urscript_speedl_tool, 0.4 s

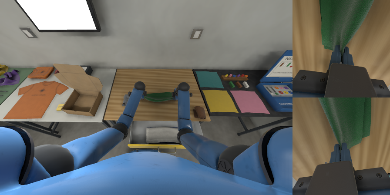R 257 735 486, 0 97 24, 0 -24 97, 6. L -42 739 499, 1 97 25, -1 25 -97, 9. Base. Head 0 56. Camera 1601, 0 83 56, 100 0 0

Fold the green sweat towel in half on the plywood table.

speedl(in_tool([-0.029, -0.133, 0.020, 0.25, -0.01, 0.00]), a=5) # right
rq_move(244) # right
speedl(in_tool([0.032, 0.116, 0.024, -0.25, -0.02, -0.02]), a=5) # left
rq_move(242) # left
set_base([0.000, 0.000, 0.000])
set_head([0.00, 0.00])
